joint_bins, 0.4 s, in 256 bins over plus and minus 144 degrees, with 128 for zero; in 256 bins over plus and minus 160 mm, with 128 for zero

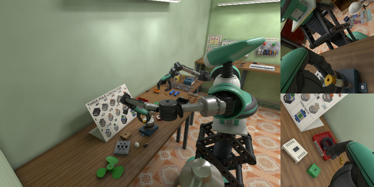R joints 59 54 -39 122 59 -85 31, 493 -170 1008, 1 0 -100, 94 34 0, 88, tips 15 -5 125, 24 98 125, 7 98 126, -10 40 66, -21 39 59. L joints 94 36 -96 56 126 -110 -142, 507 234 918, -3 -19 -98, 95 30 -9, 16, tips 14 -30 124, 23 -60 125, 7 -63 125, -10 -43 56, -22 -42 51. Torso joints 242. Base. Camera 112 1028 1578, 42 -79 -44, -89 -45 -4

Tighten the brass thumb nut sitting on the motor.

128 128 128 128 128 128 128 234 128 128 128 128 128 128 128 128 128 128 128 128 128 128 128 128 126 128 128 124 126 121 4 129 127 128 128 127 128 128 128 128 128 128 128 128 128 128 128 128 128 128
